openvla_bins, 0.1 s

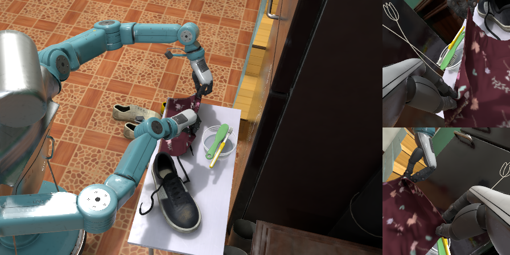R 1 5 1338, 26 37 89, 75 -66 6, 0, tips 14 40 125, 22 48 125, 6 49 126. L 34 -127 1486, -6 61 79, -64 -63 43, 0, tips 13 -38 125, 22 -48 125, 4 -48 126. Camera 1807, 6 -61 -79

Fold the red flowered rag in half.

130 133 132 128 127 127 0 128 128 128 128 128 128 128 128 128 131 132 132 128 128 128 0 128 128 128 128 128 128 128 128 128
